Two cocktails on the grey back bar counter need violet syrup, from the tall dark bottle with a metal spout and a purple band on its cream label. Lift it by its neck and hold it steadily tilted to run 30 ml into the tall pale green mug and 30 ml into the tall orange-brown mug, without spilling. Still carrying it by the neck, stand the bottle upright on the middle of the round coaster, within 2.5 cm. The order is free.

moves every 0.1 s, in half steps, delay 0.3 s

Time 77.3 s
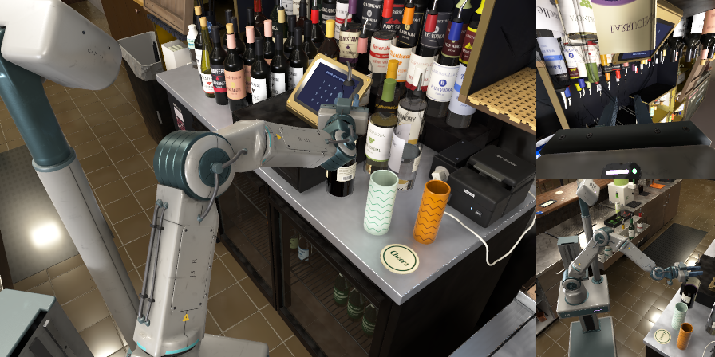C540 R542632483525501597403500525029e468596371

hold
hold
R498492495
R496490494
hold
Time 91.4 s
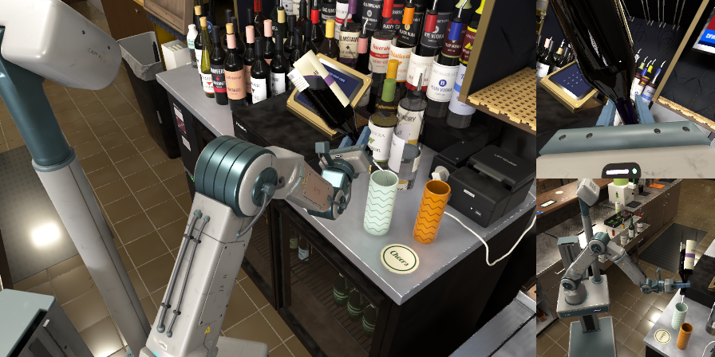C540 R547647465544483588574452454033e485595362

hold
hold
hold
hold
hold
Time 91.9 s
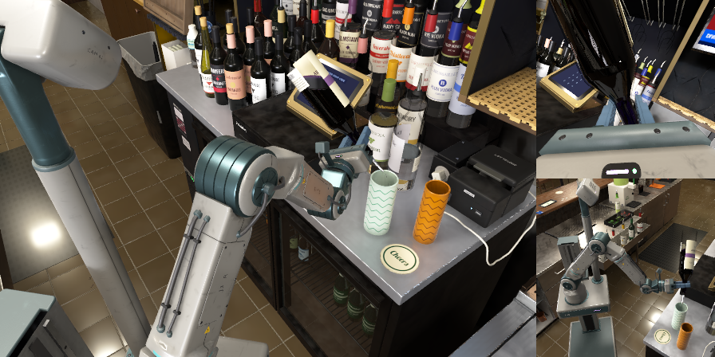C540 R547647465544483588574452454033e485595362

hold
hold
hold
hold
hold
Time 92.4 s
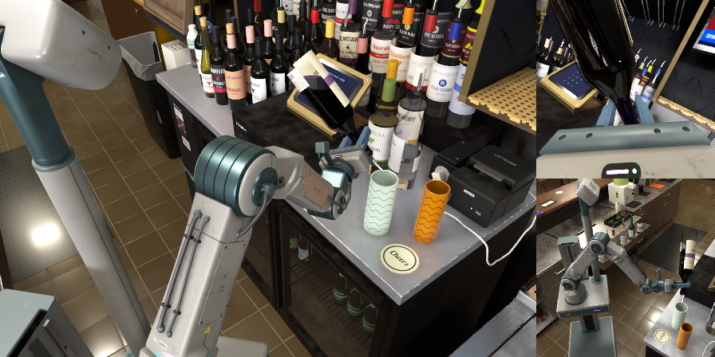C540 R547647465544483588574452454033e485595362

hold
hold
hold
hold
hold
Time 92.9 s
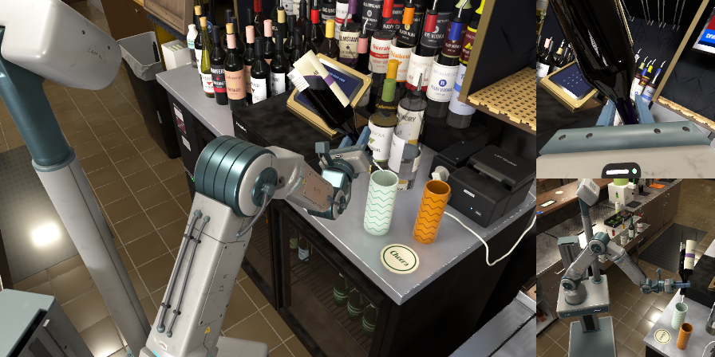C540 R547647465544483588574452454033e485595362

hold
hold
hold
hold
hold
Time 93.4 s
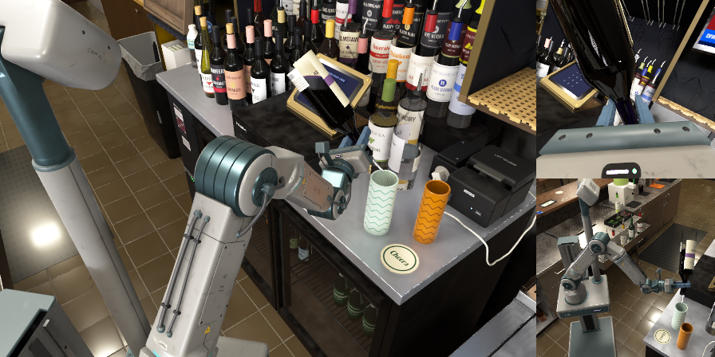C540 R547647465544483588574452454033e485595362

hold
hold
hold
hold
hold
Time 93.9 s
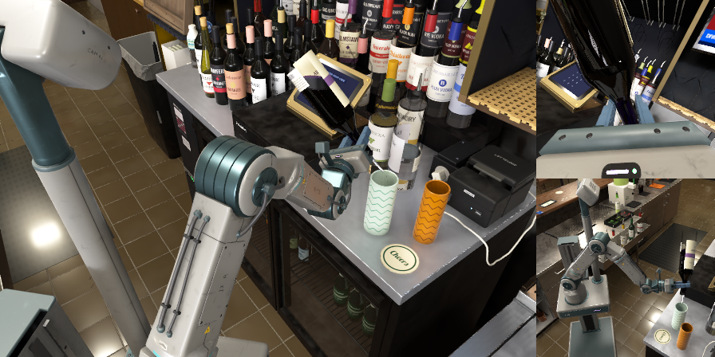C540 R547647465544483588574452454033e485595362

hold
hold
hold
hold
hold
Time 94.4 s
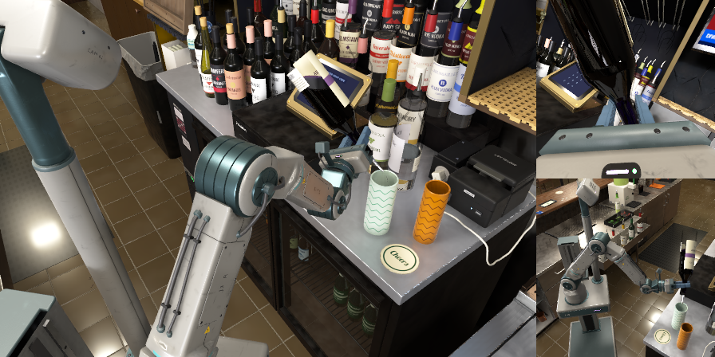C540 R547647465544483588574452454033e485595362

hold
hold
hold
hold
hold
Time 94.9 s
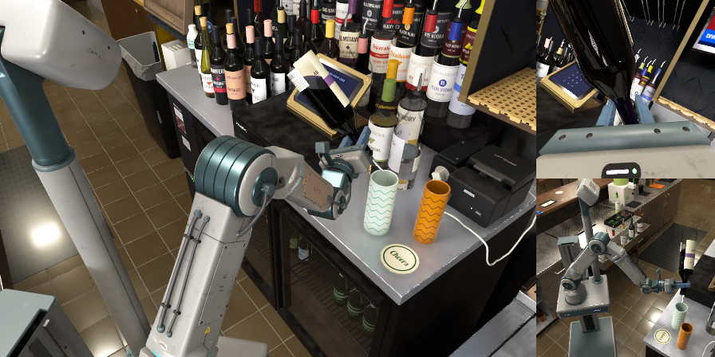C540 R547647465544483588574452454033e485595362

hold
hold
hold
hold
hold
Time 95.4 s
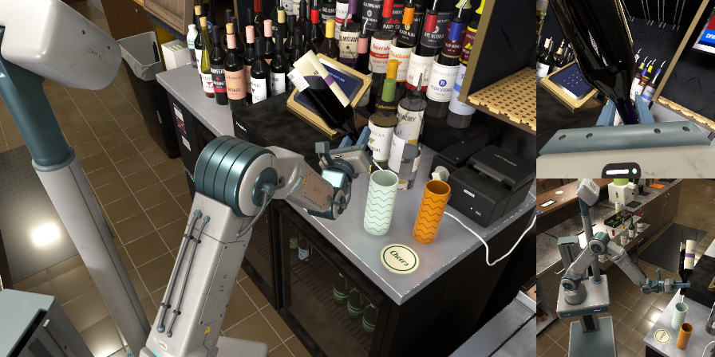C540 R547647465544483588574452454033e485595362

hold
hold
hold
hold
hold
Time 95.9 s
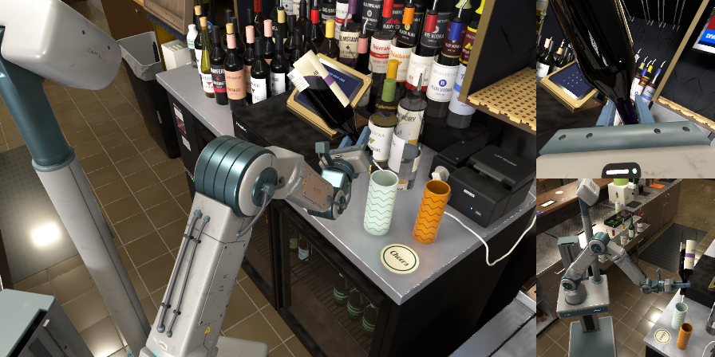C540 R547647465544483588574452454033e485595362

hold
hold
hold
hold
hold
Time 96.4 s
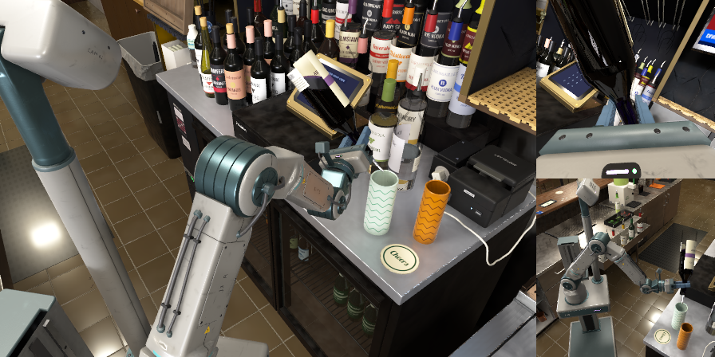C540 R547647465544483588574452454033e485595362

hold
hold
hold
hold
hold
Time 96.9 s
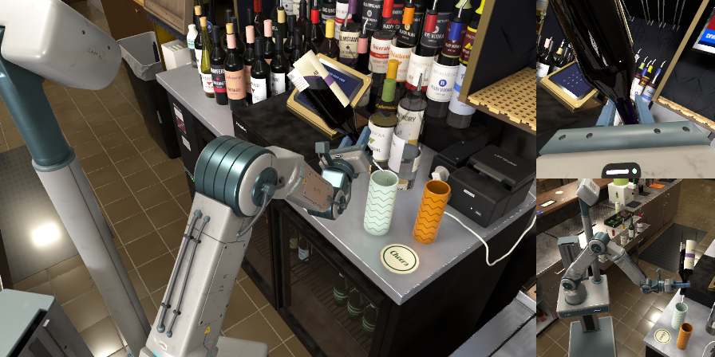C540 R547647465544483588574452454033e485595362

hold
hold
hold
hold
hold
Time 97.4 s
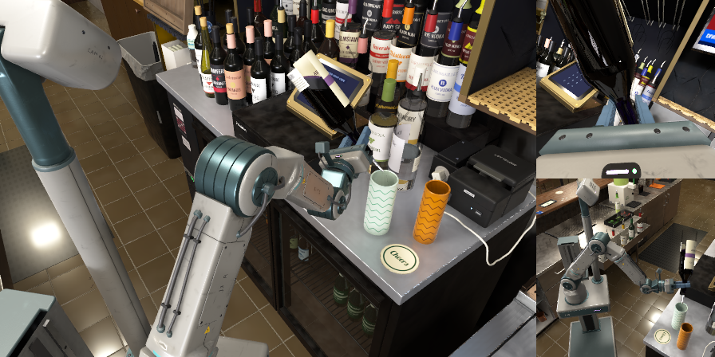C540 R547647465544483588574452454033e485595362

hold
hold
hold
hold
hold
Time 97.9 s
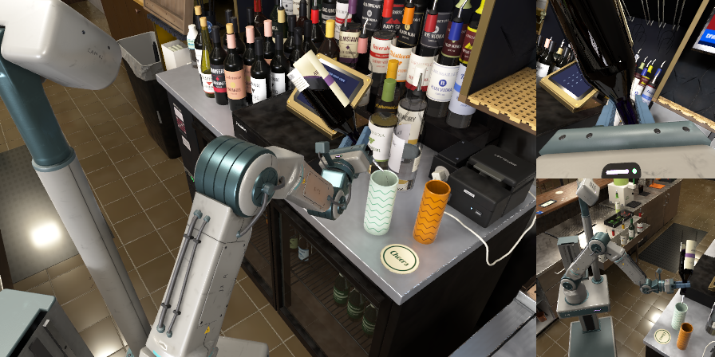C540 R547647465544483588574452454033e485595362

hold
hold
hold
hold
hold
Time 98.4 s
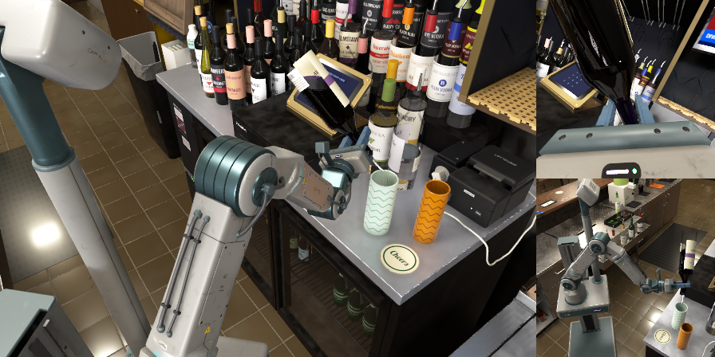C540 R547647465544483588574452454033e485595362

hold
hold
hold
hold
hold
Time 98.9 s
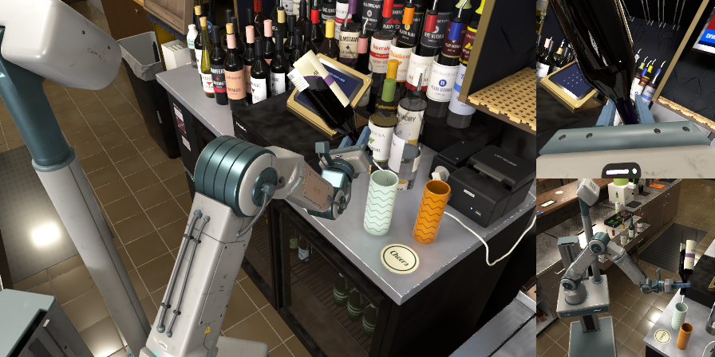C540 R547647465544483588574452454033e485595362

hold
hold
hold
hold
hold
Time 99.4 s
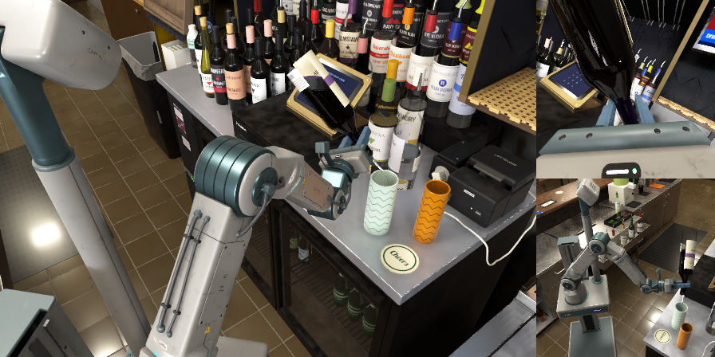C540 R547647465544483588574452454033e485595362

hold
hold
hold
hold
hold
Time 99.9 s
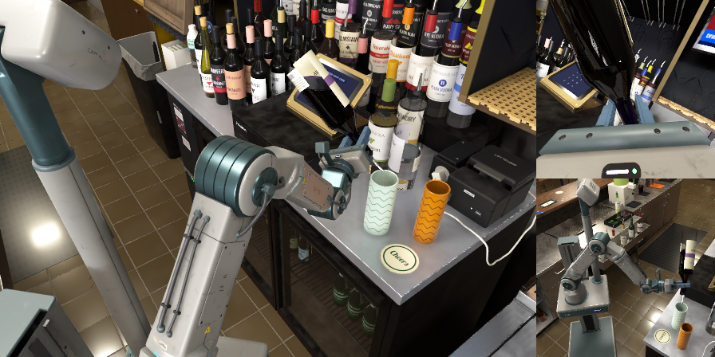C540 R547647465544483588574452454033e485595362

hold
hold
hold
hold
hold
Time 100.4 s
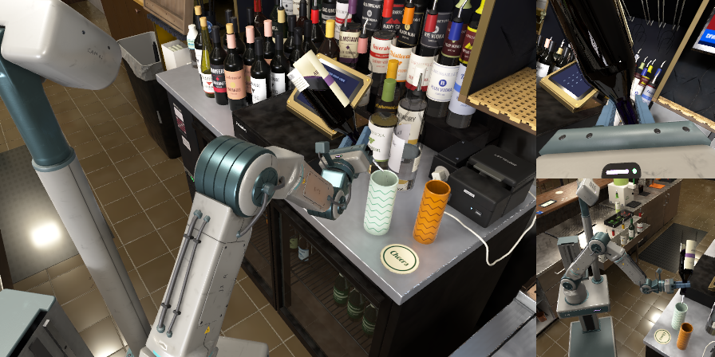C540 R547647465544483588574452454033e485595362

hold
hold
hold
hold
hold
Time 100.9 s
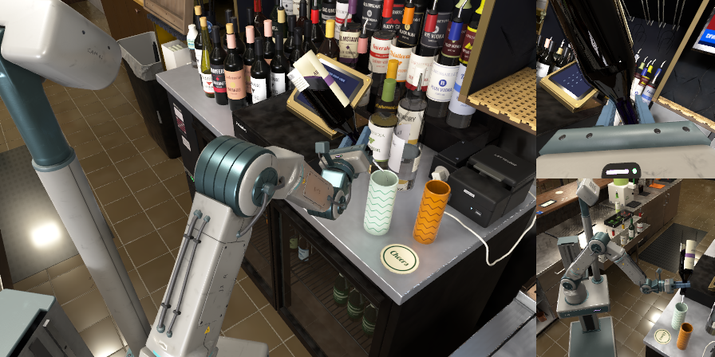C540 R547647465544483588574452454033e485595362

hold
hold
hold
hold
hold
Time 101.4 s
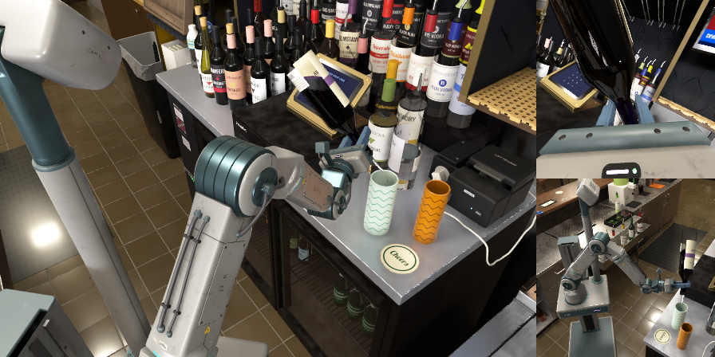C540 R547647465544483588574452454033e485595362

hold
hold
hold
hold
hold
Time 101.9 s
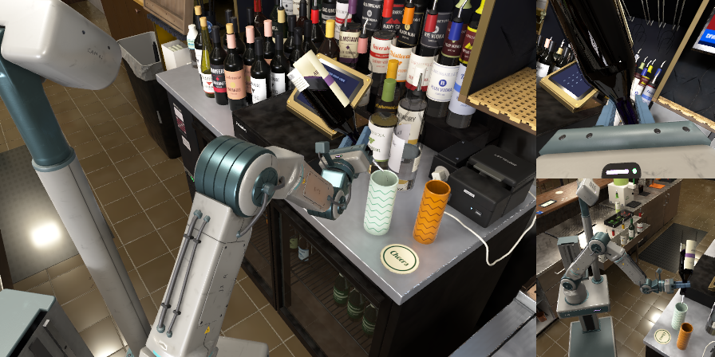C540 R547647465544483588574452454033e485595362

hold
hold
hold
hold
hold
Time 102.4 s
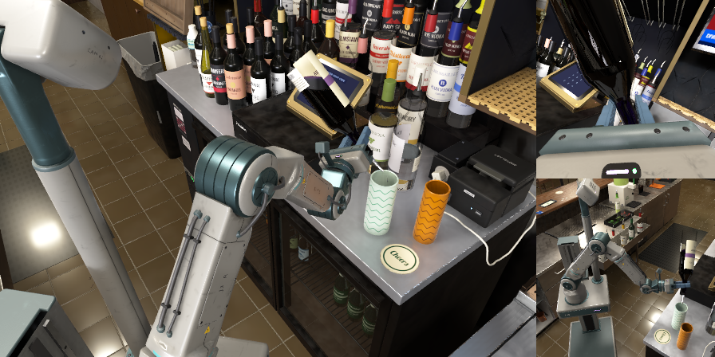C540 R547647465544483588574452454033e485595362

hold
hold
hold
hold
hold
